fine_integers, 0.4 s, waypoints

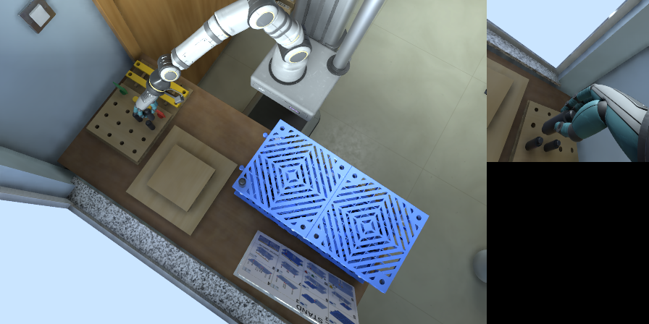R 527 -290 242, 12 -7 -99, 89 -43 14, 17, tips 13 25 104, 17 54 105, 2 55 104. Base. Camera 675 217 1264, -18 -13 -98, -56 83 -1
52717,-29041,24186,25527,16062,1051,1659,1317,2535,10381,1738,5405,10491,247,5502,10448,0,0,0

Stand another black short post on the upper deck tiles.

51959,-17883,27953,24366,18021,1102,163,1437,4527,9688,1671,4005,9993,353,4708,10156,1,4,-1
